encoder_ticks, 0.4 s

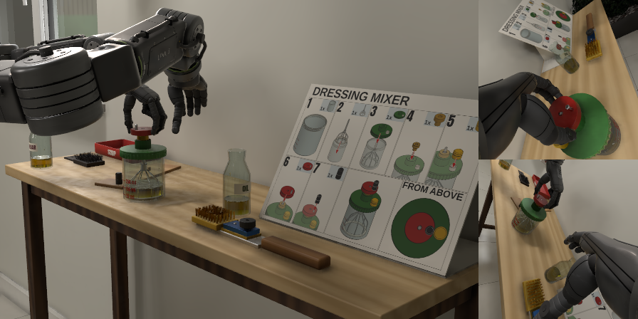R joints 128 87 -114 115 111 -62 -19, 444 -318 209, 7 7 -100, 70 71 10, 81, tips 13 -25 94, 17 104 95, 3 104 96, -11 105 93, -24 99 76. L joints 88 21 -81 90 83 -61 10, 535 -57 157, 0 -2 -100, -50 87 -2, 45, tips 12 -8 104, 20 -66 105, 4 -66 105, -8 -36 47, -18 -35 43. Torso joints 683. Base. Camera -256 -1255 394, 65 73 -21, 74 -67 1
3507,3040,755,3358,3306,1346,1834,81,13,-25,94,17,104,95,3,104,96,-11,105,93,-24,99,76,3051,2292,1129,3075,2992,1355,2160,45,12,-8,104,20,-66,105,4,-66,105,-8,-36,47,-18,-35,43,683,0,0,2048

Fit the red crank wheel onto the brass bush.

3506,3036,754,3353,3308,1346,1833,81,13,-25,94,18,104,95,3,104,96,-11,105,93,-24,100,75,3047,2291,1127,3071,2993,1354,2155,31,15,-43,96,18,-48,101,5,-51,101,-8,-36,47,-18,-35,43,682,0,0,2048
